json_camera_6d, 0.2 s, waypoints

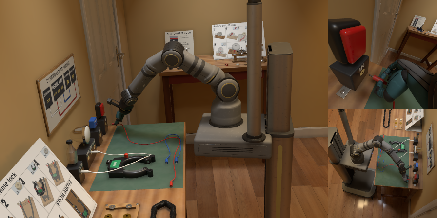R -236 78 1835, -43 87 26, 12 -23 97, 1, tips 15 28 91, 15 47 92, 6 37 55. Base. Camera 738, -8 -93 -35
{"arm": {"position": [-0.236, 0.078, 1.835], "rotation": [-0.898, -0.441, 0.004, 0.116, -0.227, 0.967], "gripper": 0.001, "thumb": [0.015, 0.028, 0.091], "index": [0.015, 0.047, 0.092], "middle": [0.006, 0.037, 0.055]}, "base": [0.000, 0.000, 0.000]}

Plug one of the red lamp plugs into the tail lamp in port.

{"arm": {"position": [-0.247, 0.078, 1.835], "rotation": [-0.898, -0.440, -0.015, 0.098, -0.232, 0.968], "gripper": 0.000, "thumb": [0.015, 0.032, 0.089], "index": [0.015, 0.043, 0.090], "middle": [0.006, 0.037, 0.056]}, "base": [0.000, 0.000, 0.000]}
